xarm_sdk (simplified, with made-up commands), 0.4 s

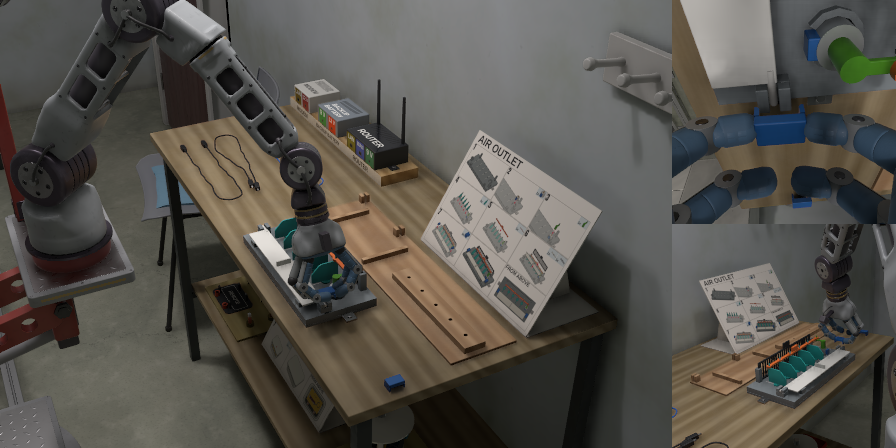R 696 -448 60, 5 -33 -94, 100 -3 7, 25, tips 19 -22 131, 18 19 131, -18 12 129, -18 -13 129. Base. Camera 175 -1574 980, 37 77 -52, 90 -44 -1
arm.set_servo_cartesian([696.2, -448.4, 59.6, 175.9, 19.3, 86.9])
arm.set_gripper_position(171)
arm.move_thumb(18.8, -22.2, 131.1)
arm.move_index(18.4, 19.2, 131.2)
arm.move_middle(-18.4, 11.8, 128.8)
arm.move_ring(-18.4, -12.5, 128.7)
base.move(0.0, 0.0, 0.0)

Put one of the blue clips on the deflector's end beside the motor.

arm.set_servo_cartesian([692.1, -447.5, 58.1, 176.2, 19.3, 86.8])
arm.set_gripper_position(72)
arm.move_thumb(18.9, -20.5, 130.4)
arm.move_index(18.4, 15.2, 130.2)
arm.move_middle(-18.4, 13.7, 129.8)
arm.move_ring(-18.4, -15.1, 129.7)
base.move(0.0, -0.1, 0.0)
